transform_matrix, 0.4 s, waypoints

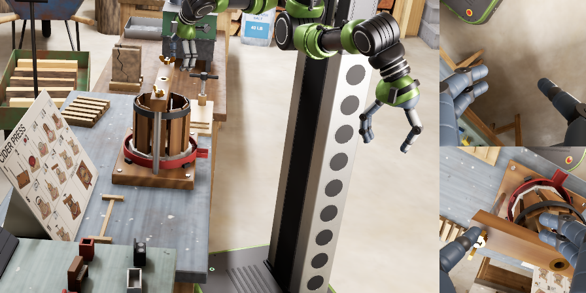R 287 -227 296, 6 -5 -100, -16 99 -6, 71, tips 0 -48 141, 12 40 141, -12 40 141. L 38 507 361, 0 0 -100, -60 80 0, 63, tips 0 41 145, 12 -39 146, -12 -39 146. Base. Camera 838 1478 905, -34 -83 -44, -93 35 8
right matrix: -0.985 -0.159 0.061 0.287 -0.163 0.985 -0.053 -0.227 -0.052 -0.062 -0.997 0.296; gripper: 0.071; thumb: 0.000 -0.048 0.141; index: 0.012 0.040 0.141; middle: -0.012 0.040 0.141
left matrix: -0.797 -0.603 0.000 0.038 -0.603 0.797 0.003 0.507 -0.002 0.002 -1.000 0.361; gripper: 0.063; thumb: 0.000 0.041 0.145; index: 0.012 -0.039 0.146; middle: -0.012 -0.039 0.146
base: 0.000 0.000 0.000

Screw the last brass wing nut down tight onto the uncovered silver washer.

right matrix: -0.986 -0.158 0.059 0.298 -0.161 0.986 -0.049 -0.213 -0.050 -0.058 -0.997 0.296; gripper: 0.058; thumb: 0.000 -0.037 0.140
left matrix: -0.797 -0.603 0.000 0.037 -0.603 0.797 0.003 0.506 -0.002 0.002 -1.000 0.361; index: 0.012 -0.040 0.146; middle: -0.012 -0.040 0.146
